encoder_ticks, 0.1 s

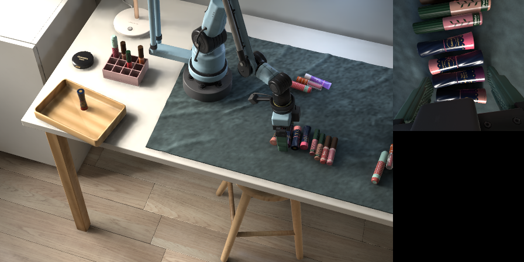R joints -60 15 153 7 80 -33, 134 286 20, -2 21 -98, 100 5 0, 91. Camera 1187 326 1327, -59 -18 -79, -31 95 1
1362,2215,3785,2125,2959,1670,91

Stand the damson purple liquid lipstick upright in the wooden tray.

1362,2215,3785,2125,2959,1670,88
